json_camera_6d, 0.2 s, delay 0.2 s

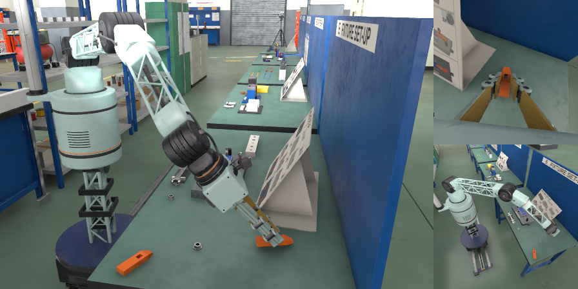R 146 235 928, 64 70 32, 8 35 -93, 27. Base. Camera 586, 0 -94 -35
{"arm": {"position": [0.146, 0.235, 0.928], "rotation": [0.762, -0.627, -0.163, 0.085, 0.346, -0.935], "gripper": 0.027}, "base": [0.000, 0.000, 0.000]}

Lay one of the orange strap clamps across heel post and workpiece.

{"arm": {"position": [0.141, 0.172, 0.913], "rotation": [0.753, -0.571, -0.327, -0.094, 0.399, -0.912], "gripper": 0.021}, "base": [0.000, 0.000, 0.000]}
